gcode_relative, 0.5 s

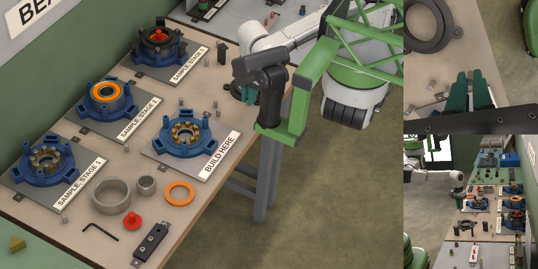R 657 -164 69, 0 0 -100, -98 19 0, 13. Base. Camera 91 1066 1364, 35 -59 -73, -86 -51 0

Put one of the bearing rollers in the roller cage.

G91 G1 X65.6 Y81.7 Z37.0 A-0.2 B-0.1 C4.3 S9.1
